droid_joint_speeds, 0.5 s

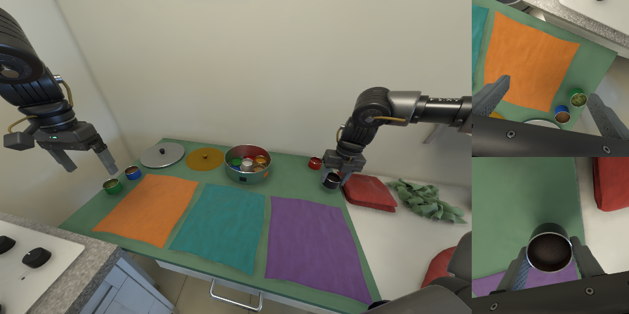R joints 133 60 -136 109 -77 16 -20, 449 -474 908, 0 0 -100, -46 -89 0, 56. L joints 138 26 -128 95 -74 41 130, 530 271 1061, 0 0 -100, 33 94 0, 110. Torso joints 625. Base. Head -14 37. Camera 134 -21 1335, 77 -20 -61, -25 -97 0

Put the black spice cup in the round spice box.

[0.10, -0.19, 0.14, -0.05, -0.12, 0.22, 0.12, 0.51, 0.00, 0.00, 0.00, 0.00, 0.00, 0.00, 0.00, 0.00, 0.000, 0.000, 0.000, 0.000, 0.00, 0.00]
